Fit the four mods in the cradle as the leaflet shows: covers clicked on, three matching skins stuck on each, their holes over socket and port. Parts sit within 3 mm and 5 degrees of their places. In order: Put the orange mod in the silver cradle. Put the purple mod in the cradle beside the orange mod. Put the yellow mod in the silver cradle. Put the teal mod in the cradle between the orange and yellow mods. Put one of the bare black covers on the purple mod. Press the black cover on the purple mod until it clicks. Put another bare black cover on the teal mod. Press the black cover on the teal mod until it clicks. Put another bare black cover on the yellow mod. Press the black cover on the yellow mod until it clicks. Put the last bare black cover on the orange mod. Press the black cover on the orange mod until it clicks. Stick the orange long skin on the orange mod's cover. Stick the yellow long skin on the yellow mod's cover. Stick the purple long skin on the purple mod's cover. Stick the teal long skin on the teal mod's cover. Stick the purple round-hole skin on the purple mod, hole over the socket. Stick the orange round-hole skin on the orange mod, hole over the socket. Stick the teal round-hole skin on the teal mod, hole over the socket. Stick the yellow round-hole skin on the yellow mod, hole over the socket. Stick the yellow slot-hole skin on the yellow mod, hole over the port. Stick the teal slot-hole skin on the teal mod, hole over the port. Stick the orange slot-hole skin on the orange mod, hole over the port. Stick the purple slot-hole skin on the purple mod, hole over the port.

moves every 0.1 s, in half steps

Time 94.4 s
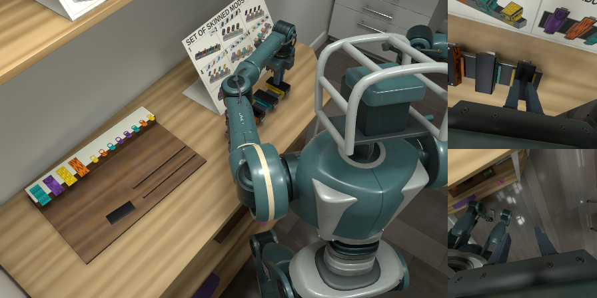C553 R617720459500600500576500565050e686671430 L537752517499600501561500579014e500700451

L500508500
L500512500500500500497
L500512500
L500508500
hold
hold
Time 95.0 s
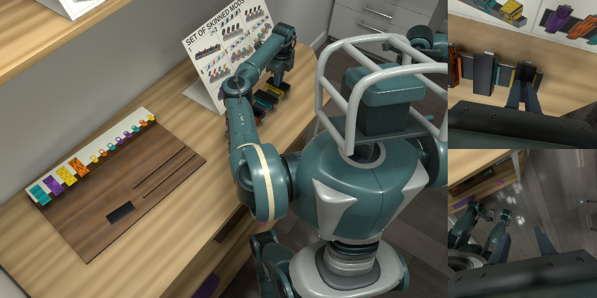C553 R617720459500600500576500566050e686671430 L537754517499600501561500579011e500701451

hold
hold
L500512500
L500520500
L500526500
L500530500
L500530500
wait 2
L500518500
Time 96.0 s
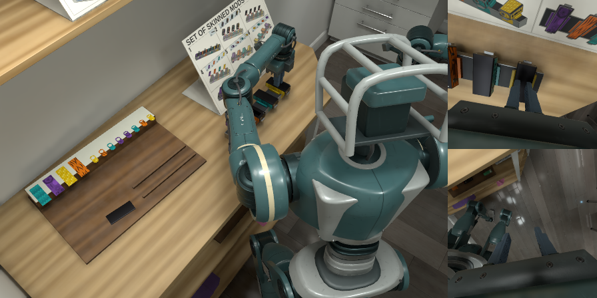C553 R617720459500600500576500566050e686671430 L537755516499600501561499579011e500701451

L500508500
L500500500
L500488500
L495466495500498500500
L484450485500496500539
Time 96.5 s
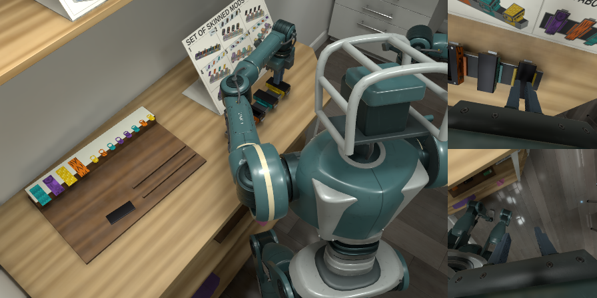C553 R617720459500600500576500565050e686671430 L536750516499600501561500580013e499699451

L459456462500488500500
L436470440500482500500
L424484428498478500500
L423496424498476500500
L421502423498476500500
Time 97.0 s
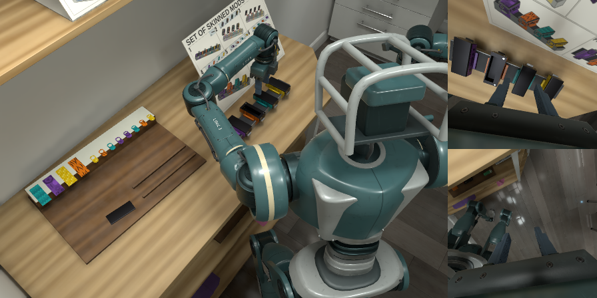C553 R617720459500600500576500565050e686671430 L519744499499600501545499589050e474698443

L421502423498476500500
L421500423498476500500
L423502424498476500500
L423502424498478500500
L421502423498478500500
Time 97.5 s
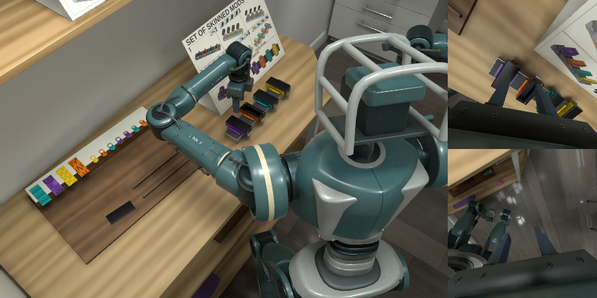C553 R617720459500600500576500565050e686671430 L498744479499600501526499597050e451699426

L421500423498476500500
L422500426498476500500
L422502426498476500500
L422502426498476500500
L422500426498476500500
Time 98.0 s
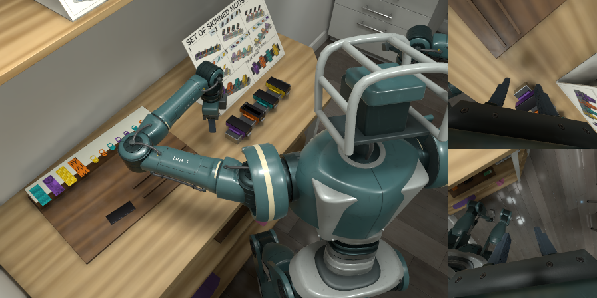C553 R617720459500600500576500565050e686671430 L477744459500600501503499600050e436700400

L422500426500478500500
L422500426500478500500
L422500426498476500500
L422500426498476502500
L422500426500476502500
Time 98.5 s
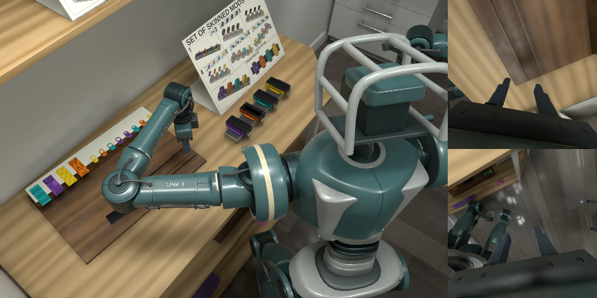C553 R617720459500600500576500565050e686671430 L456744438499600501482499598050e431698371

L424500428500478500500
L424500428500478500500
L422500428500476500500e523496412
L422500426500476500500e528498419
L422500428500478500500e529502428
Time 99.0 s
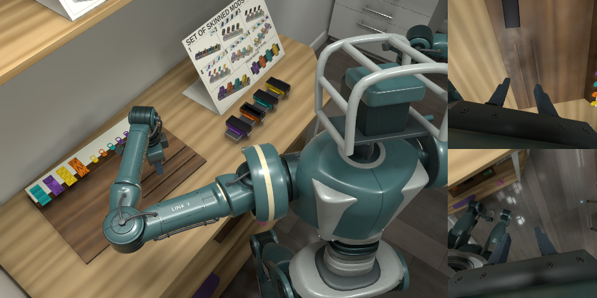C553 R617720459500600500576500566050e686671430 L436744418499600501461499592050e437696345

L422500428498478500500e530498436
L422500428498476500500
L422502428500476502500
L424510428500478502500
L429522433500478500500
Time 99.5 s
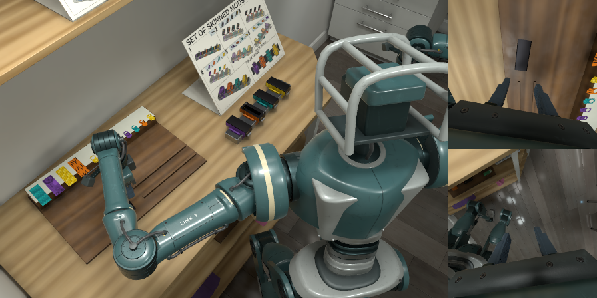C553 R617720459500600500576500566050e686670430 L415745398500600500443499582050e445695330

L447540452500484500500e513504482
L466554469500490502500e508508489
L484556485500496502500
L495546493500498500500
L500526498
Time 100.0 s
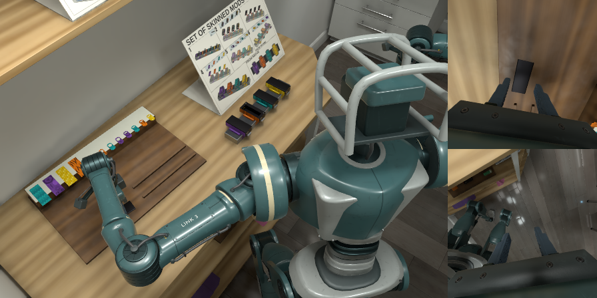C553 R617720459500600500576500565050e686671430 L409758392500600500437499578050e447695328

L500510500
hold
hold
hold
L500520498
L500538498
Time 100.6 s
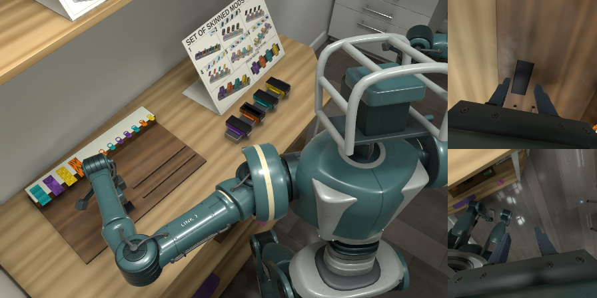C553 R617720459500600500576500565050e686671430 L409760392499600500437499578050e447695328

L500540498502500500500
L500528500
L500514500
hold
hold
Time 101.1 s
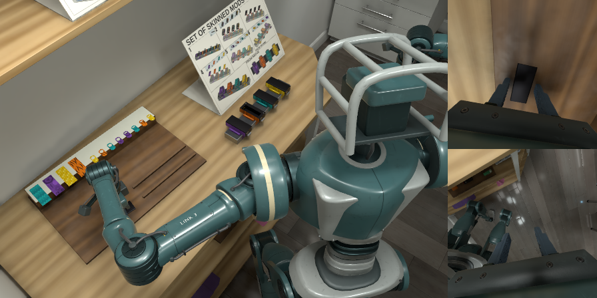C553 R617720459500600500576500566050e686671430 L409766392499600501437499578050e446695328

L500504500
L500500500500500500497
L500500500502500500497e503506496
L500500502502500500497e503510494
L500500500502500500497e503504496
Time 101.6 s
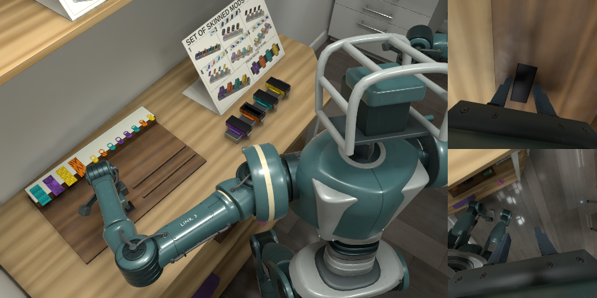C553 R617720459500600500576500566050e686671430 L409766392499600501437499578044e446696328

L498502500500500500497
L498500500500500500497
L498500500500500500497
L500500502500500502497
L500500500500500502497
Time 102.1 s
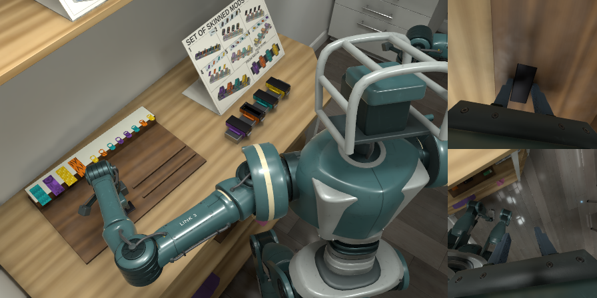C553 R617720459500600500576500566050e686670430 L409766392499600501437499578038e446696328

L500500500500500500497
hold
L500500500500500500497
L500500500500500500497
L500500500500500500497
L500500500500500500497
L500500500500500500497
L500500500500500500497
L500500500500500500497
L500500500500500500497
L500498500500500500497
L500480500500500500497
L500456500500500500497
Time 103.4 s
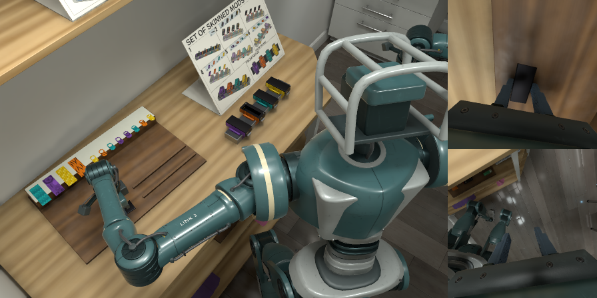C553 R617720459500600500576500566050e686670430 L409764392499600501437499578038e447695328

L502430502500500500497
L509416507500504500497e502498498
L531424525500512500500e497502504
L556444547500520500497e487504518
L571470563500526500497e479502529
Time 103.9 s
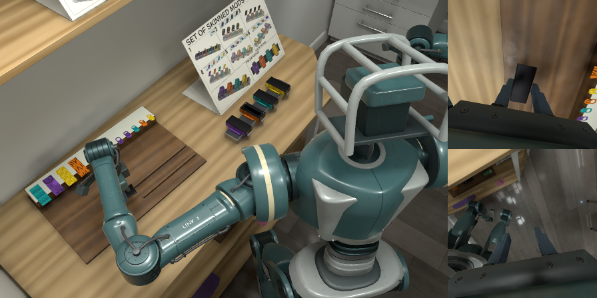C553 R617720459500600500576500565050e686671430 L415745397499600501444498583038e446695328

L579490568498530500500e474502539
L582498571500530500500e470504548
L582500571500530498500
L582500571500530498500
L582502571500530500497
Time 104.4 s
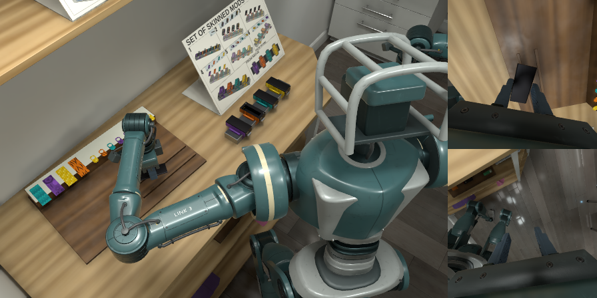C553 R617720459500600500576500566050e686670430 L436744416499600501468499595038e438695341

L582502571500530500497
L582500571500530500497
L580500571500530500497
L580500571500530498497
L580500571500530498497
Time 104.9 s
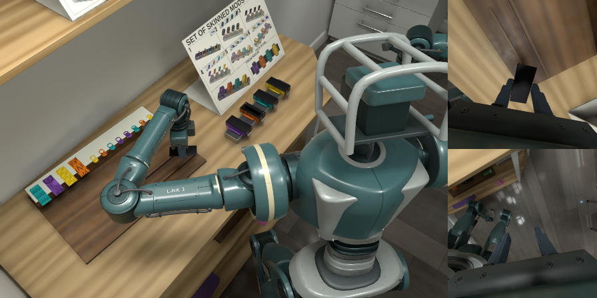C553 R617720459500600500576500566050e686670430 L458744436499600501496499600038e431697366

L580500571500530500497
L580500571500530500497
L580500573500530500497e515502614
L580500573502530500497
L580498571502530500497
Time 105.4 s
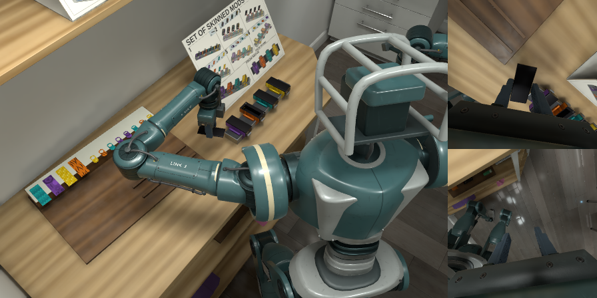C553 R617720459500600500576500565050e686671430 L480744456499600501524500597038e434699397

L580500571500530500500
L580500573500530500497
L580500573502530500497
L580502571502530500497
L577508568500528498497
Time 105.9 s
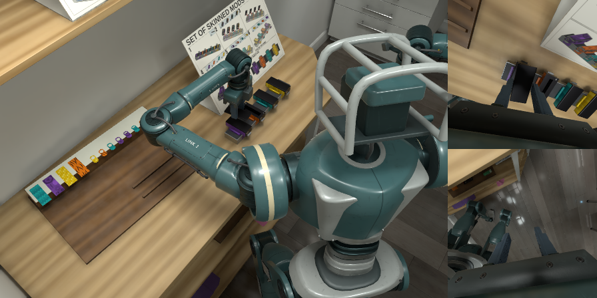C553 R617720459500600500576500566050e686671430 L502745475498600501550500587038e449700423

L569518563500526498497
L548530544502518500497
L525536522502510500497
L507524509
hold
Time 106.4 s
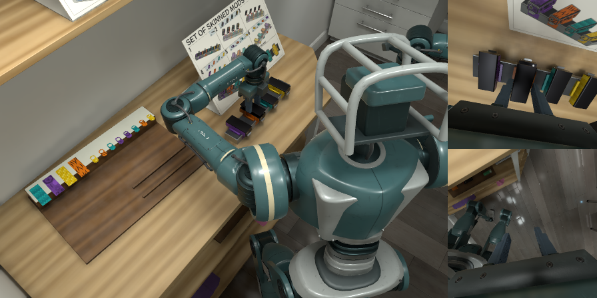C553 R617720459500600500576500566050e686671430 L513751485499600501562500579038e459703433

L500502500
hold
hold
hold
L500508502
L499518504498500500500
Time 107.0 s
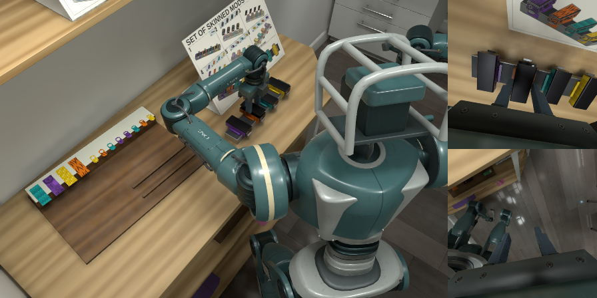C553 R617720459500600500576500565050e686671430 L513752485499600501562500579038e459703433

L499520504
L500514502
L500508500
hold
hold
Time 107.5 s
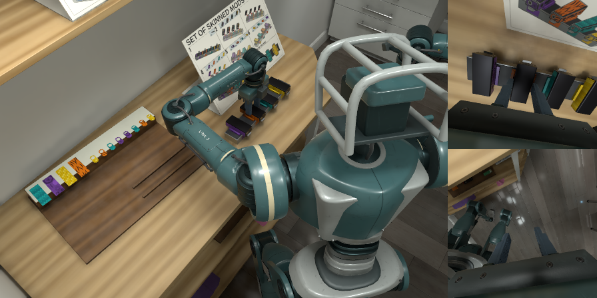C553 R617720459500600500576500565050e686671430 L513755486499600501562500579038e459704434

L500502500500500500510
L500502500500500500509
hold
hold
L500494498
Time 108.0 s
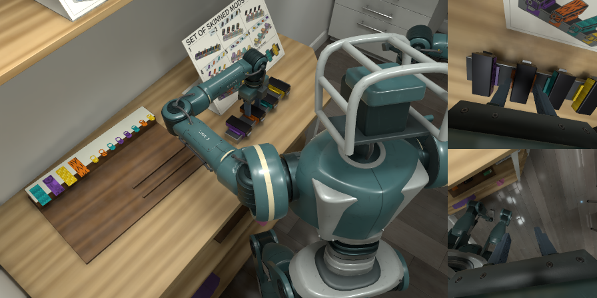C553 R617720459500600500576500565050e686671430 L513755485499600500562500579047e459705434

L498486498
L498484500500500500497
L500490500500500500497
L500498500500500500497
L500500500
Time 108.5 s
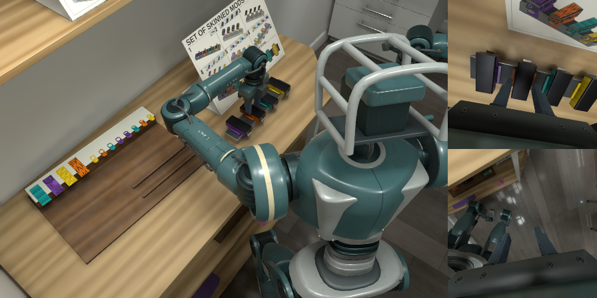C553 R617720459500600500576500565050e686671430 L513753485499600501562500579041e459703433

L500500500500500500497
hold
L500500500500500500497
hold
L500500500500500500497
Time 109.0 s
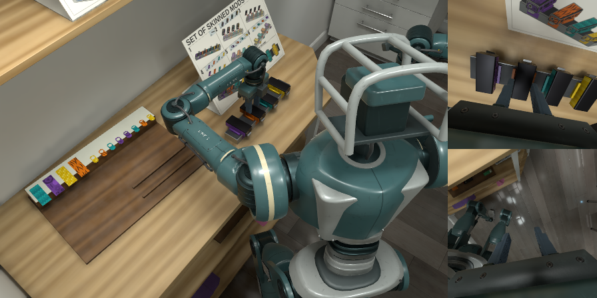C553 R617720459500600500576500566050e686671430 L513753485499600500562500579032e459703433

hold
L500500500500500500497
hold
L500500500500500500497
hold
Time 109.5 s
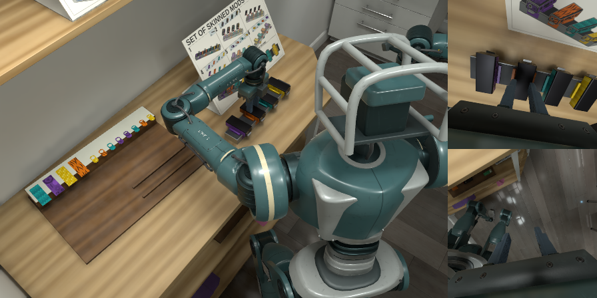C553 R617720459500600500576500566050e686671430 L513753485499600500562500579026e459703433

L500500500500500500497
hold
L500500500500500500497
hold
L500500500500500500497
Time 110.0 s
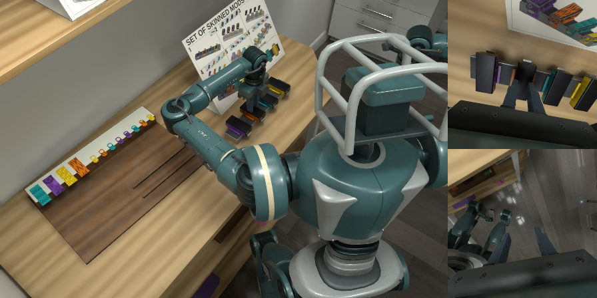C553 R617720459500600500576500565050e686671430 L513753485499600500562500579017e459703433

hold
L500500500500500500497
hold
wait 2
L500504500
L500508500e500498500
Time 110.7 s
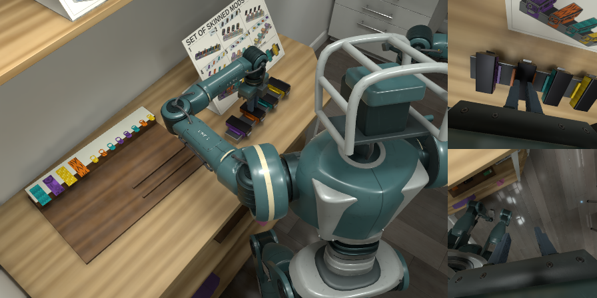C553 R617720459500600500576500565050e686671430 L513753485499600501562500579014e459704433

L500512500e500498500
L500510500
L500508500
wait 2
L500514500
L500520500
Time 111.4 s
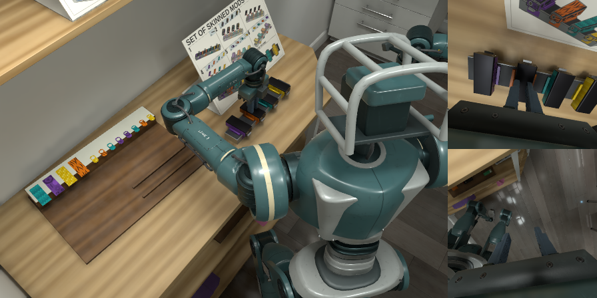C553 R617720459500600500576500566050e686670430 L513754485499600501562500579014e459703433

L500526500
L500530500
L500530500
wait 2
L500518500
L500508500
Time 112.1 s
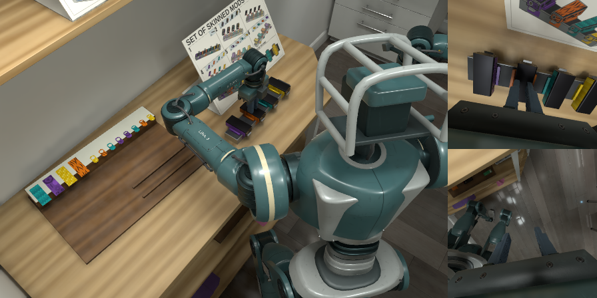C553 R617720459500600500576500566050e686670430 L513755485499600501562500579014e459704433

L500500500
L498488500
L490466497
L477448489500500500522
L445456476500502500500
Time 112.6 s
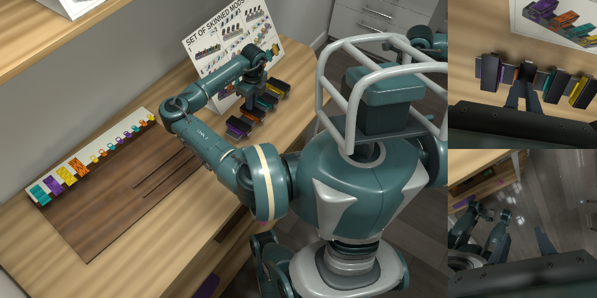C553 R617720459500600500576500565050e686670430 L510748484499600500562500579014e457701432

L415472463
L400486455
L400496453500502500500
L398500452
L398500454
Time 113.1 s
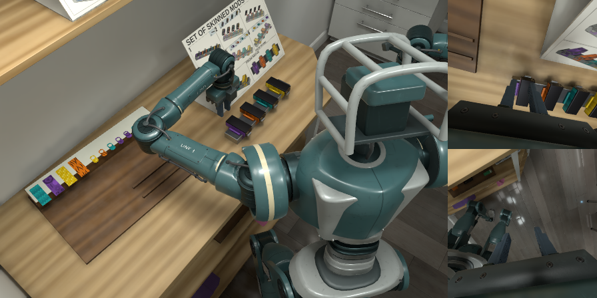C553 R617720459500600500576500565050e686670430 L485744473499600501563500578030e441700412

L398500454498502500500
L398502454
L398500452500502502500
L400500455500502502500
L398500454500502500500
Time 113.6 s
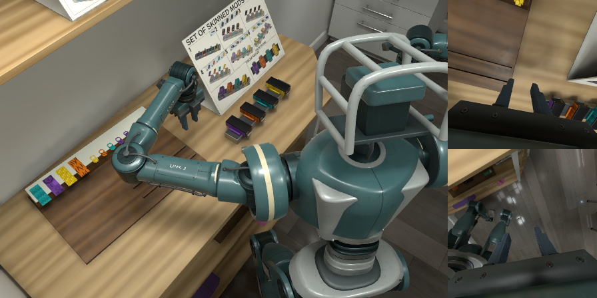C553 R617720459500600500576500565050e686670430 L458744460499600500564500576036e433699390

L398502454500502500500
L398500454
L398500454500502502500
L398500454
L398500454500502500500
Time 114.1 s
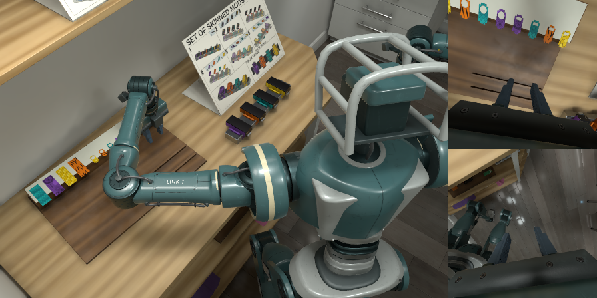C553 R617720459500600500576500565050e686670430 L430744447499600500566500575036e431698372

L397500456
L398500454500502500500
L398500454
L396498454500502502500
L397500456
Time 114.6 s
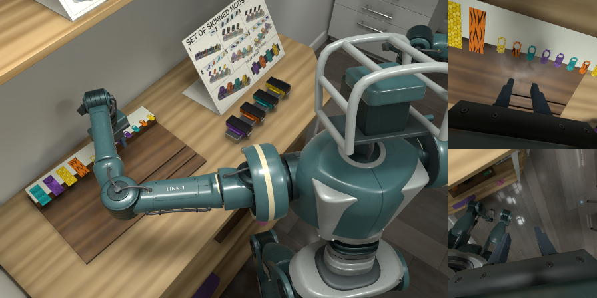C553 R617720459500600500576500565050e686670430 L402744434500600500567500574036e432697366

L397502456500502502500
L399506457502502502500
L407514460
L433526472
L464534486
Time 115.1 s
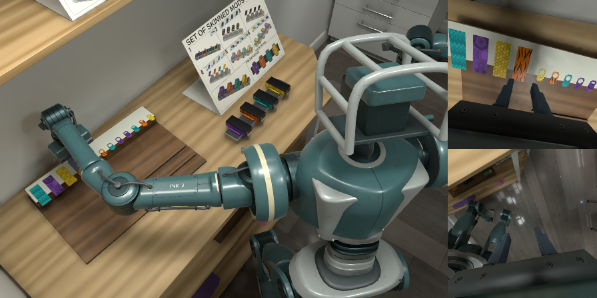C553 R617720459500600500576500566050e686670430 L378747423500600501568500573036e431698369

L486524496
hold
L500500500
hold
hold
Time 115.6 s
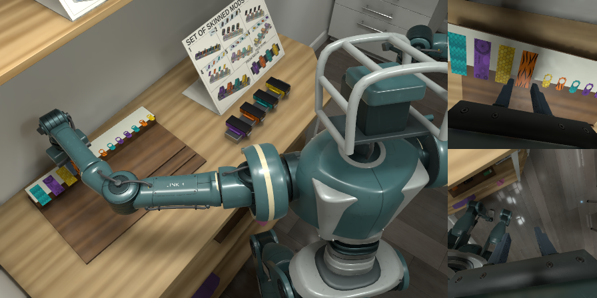C553 R617720459500600500576500565050e686670430 L377750422499600500568500573036e431699370

L502514500
L504524501498500502500
L502526500
L502520500
L502512500
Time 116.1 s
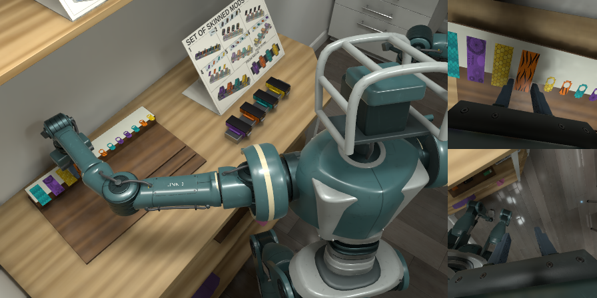C553 R617720459500600500576500566050e686670430 L377755422498600499568502573036e431699370

L500504500
hold
hold
L500500500500500500497
hold
L500500500500500500497
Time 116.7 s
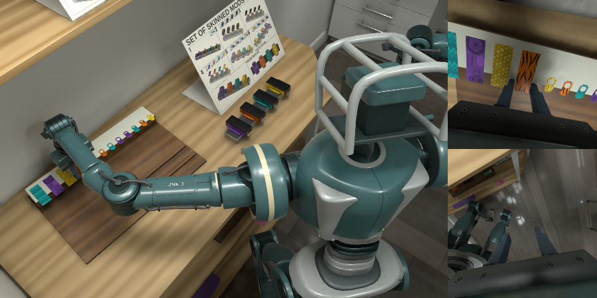C553 R617720459500600500576500566050e686670430 L377755422498600499568502573033e431699370

hold
L500500500500500500497
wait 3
L500474500
L506448503
L534444513
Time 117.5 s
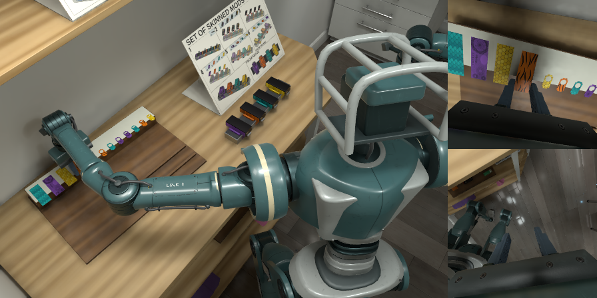C553 R617720459500600500576500565050e686670430 L378750423498600500568501573031e431698370

L567458526
L590476536
L599492539500498498500
L601500542
L601502542500498498500
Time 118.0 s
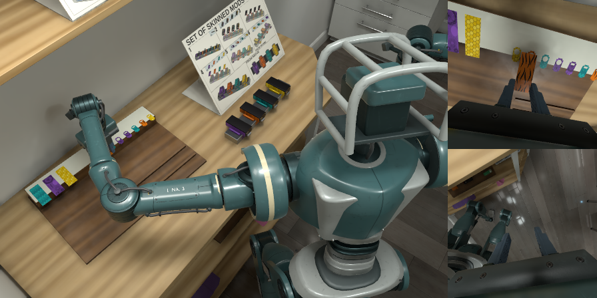C553 R617720459500600500576500565050e686670430 L400744432498600500567501574031e432697364

L603502542498498498500
L603502540
L601502542500498498500
L601502542
L599500539500498500500
